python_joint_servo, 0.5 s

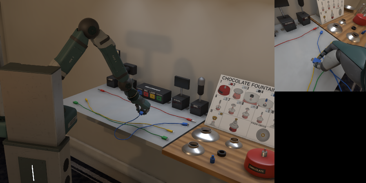R joints 50 30 124 -7 56, 420 -365 78, 47 22 -85, -5 -96 -27, 7, tips 17 31 124, 16 60 125, 7 45 63. Torso joints 602. Base. Camera -1415 -758 946, 91 21 -37, 23 -97 1
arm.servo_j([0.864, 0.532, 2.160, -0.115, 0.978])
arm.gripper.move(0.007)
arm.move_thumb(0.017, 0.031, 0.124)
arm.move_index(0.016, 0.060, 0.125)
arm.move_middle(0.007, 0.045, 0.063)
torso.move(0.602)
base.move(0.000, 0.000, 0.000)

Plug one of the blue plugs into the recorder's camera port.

arm.servo_j([0.830, 0.548, 2.128, -0.101, 0.983])
arm.gripper.move(0.000)
arm.move_thumb(0.017, 0.037, 0.123)
arm.move_index(0.016, 0.053, 0.124)
